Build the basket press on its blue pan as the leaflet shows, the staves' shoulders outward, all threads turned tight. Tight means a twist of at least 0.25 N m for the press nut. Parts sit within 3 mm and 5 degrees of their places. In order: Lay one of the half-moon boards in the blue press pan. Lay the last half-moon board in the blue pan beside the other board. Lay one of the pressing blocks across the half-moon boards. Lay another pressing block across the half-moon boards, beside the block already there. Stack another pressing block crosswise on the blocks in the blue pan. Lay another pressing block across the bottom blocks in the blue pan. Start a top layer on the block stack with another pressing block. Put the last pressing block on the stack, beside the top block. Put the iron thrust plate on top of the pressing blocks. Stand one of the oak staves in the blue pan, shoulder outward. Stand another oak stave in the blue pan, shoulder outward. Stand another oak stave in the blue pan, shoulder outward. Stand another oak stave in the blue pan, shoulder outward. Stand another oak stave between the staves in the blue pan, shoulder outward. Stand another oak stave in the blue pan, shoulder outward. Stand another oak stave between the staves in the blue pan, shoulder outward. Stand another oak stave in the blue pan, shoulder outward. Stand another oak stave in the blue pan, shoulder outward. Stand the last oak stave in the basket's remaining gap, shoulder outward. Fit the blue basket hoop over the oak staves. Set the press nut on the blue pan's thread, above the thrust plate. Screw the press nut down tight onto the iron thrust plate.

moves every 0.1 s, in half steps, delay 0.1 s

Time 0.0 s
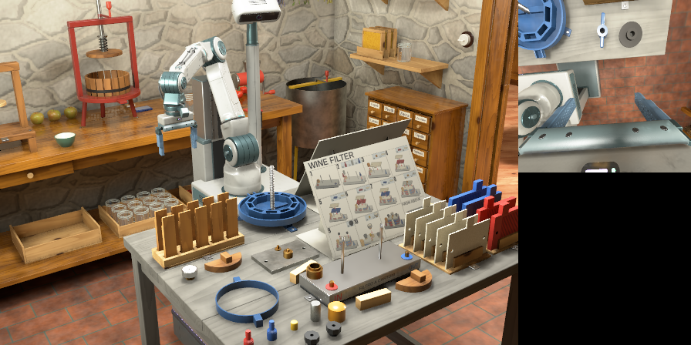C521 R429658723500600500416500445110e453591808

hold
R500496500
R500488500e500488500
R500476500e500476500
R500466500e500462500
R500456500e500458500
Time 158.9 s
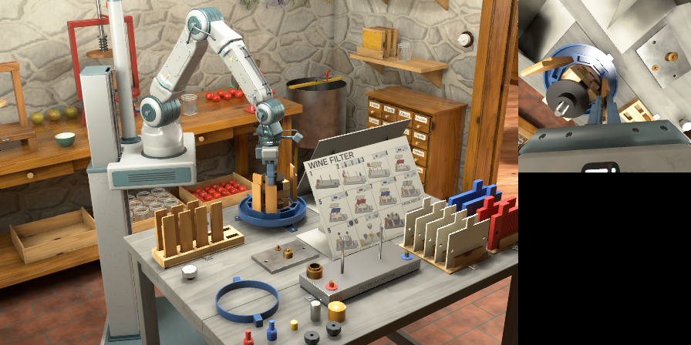C521 R506675688500600500494500400015e457554727

hold
R498494502
R500474500
R498452498
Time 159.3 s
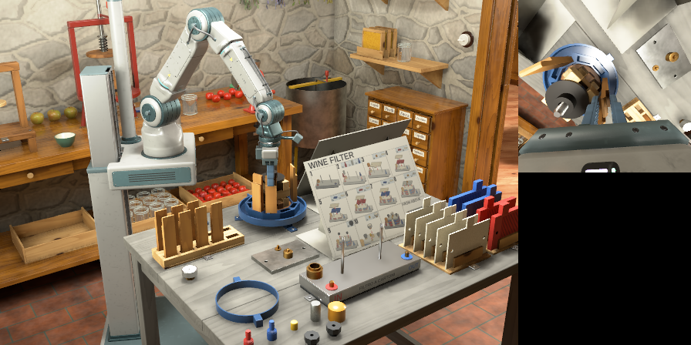C521 R506676688500600500494500400020e457554727

R487434487500494500500
R469436476500488500500
R447456453500476500500
R428480438502468500506
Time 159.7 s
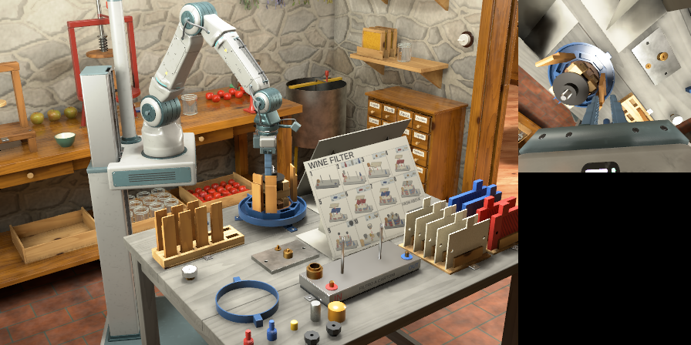C521 R503664686500600500498500400020e450550729

R416500427502464502500
R414510427500464500500
R416520431500464500500
R418522431500464500500
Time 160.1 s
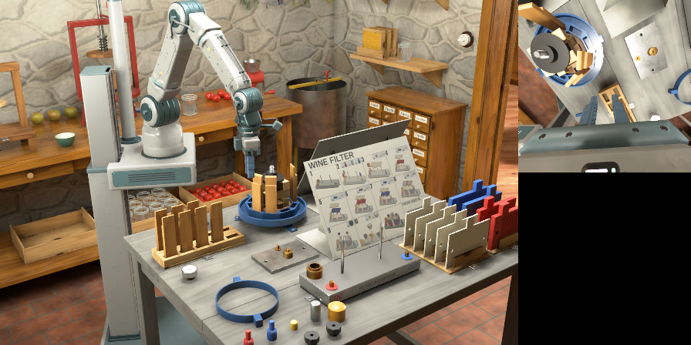C521 R488663672500600500521500402026e442549724

R418524429500464500500
R422524431498466500500
R433524442500470500500
R449518455500476500500
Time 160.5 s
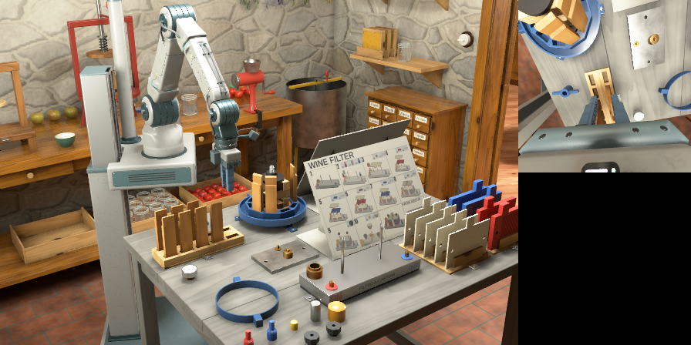C521 R472668658500600500544500410026e436551715

R469512474
hold
R500500500
hold
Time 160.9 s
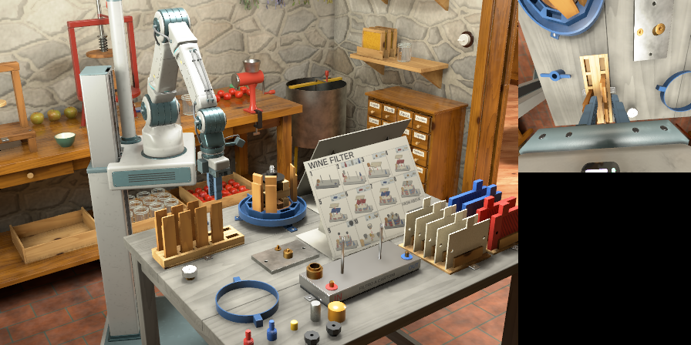C521 R465670652500600500553500416026e433553710

hold
R500518502
R502538502
R502550500
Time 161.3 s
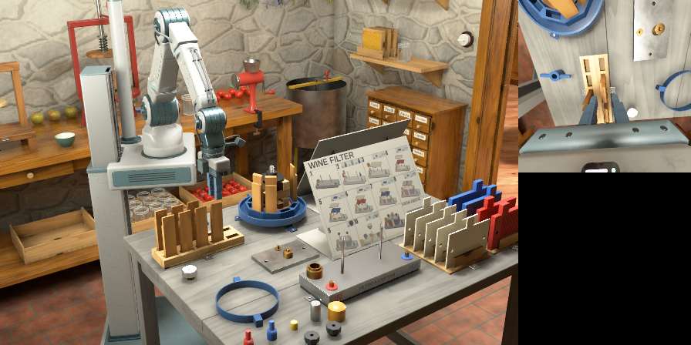C521 R465671652500600500553500415026e434553710

R502544498
R500534500
R500522502498500500474
R500512502
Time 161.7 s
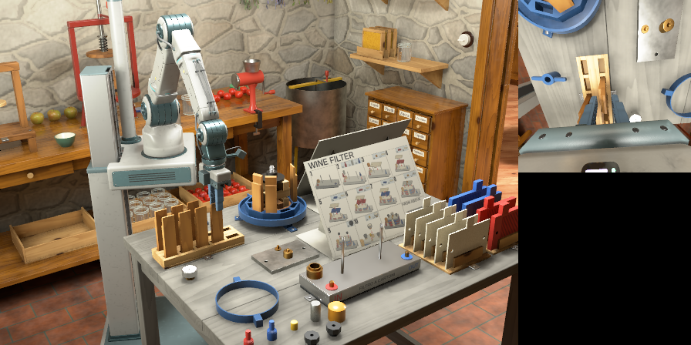C521 R465680652500600500553500415026e436557705

R500504500
hold
R500496498
R500474500
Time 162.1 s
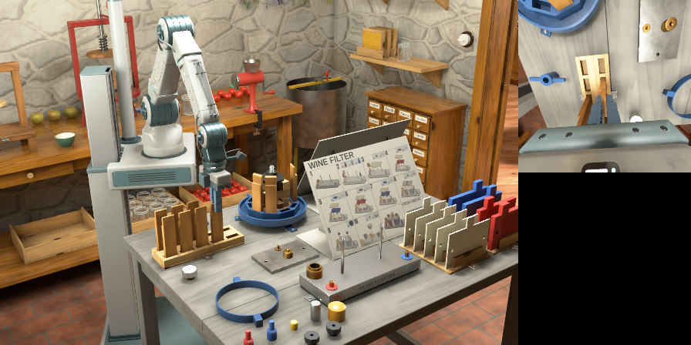C521 R465681652500600500553500415007e436557705

R500446500
R500426502
R504420502500504500500
R521418515502526500500
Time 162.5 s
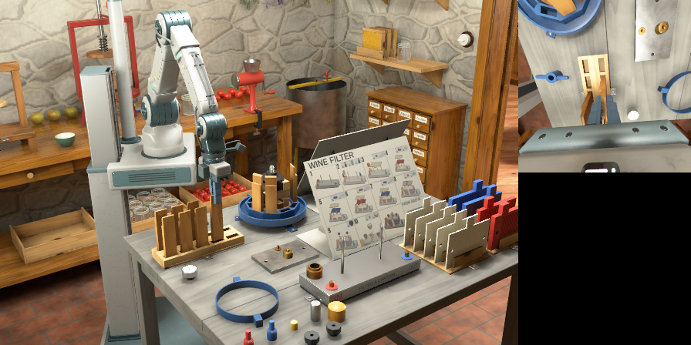C521 R465673652500600499553499415007e434553710

R542416533500550500500
R557424547500568502500
R563436552500574500500
R565446550502578500500
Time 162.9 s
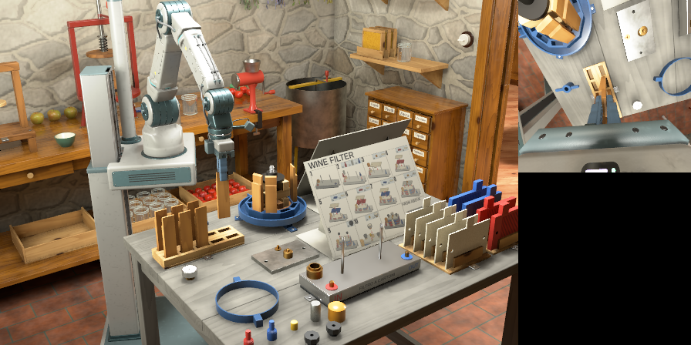C521 R472656658500600499527499404007e434547721

R565450550500580500500
R565450552500580500500
R565450552500580500500
R565450550500580500500
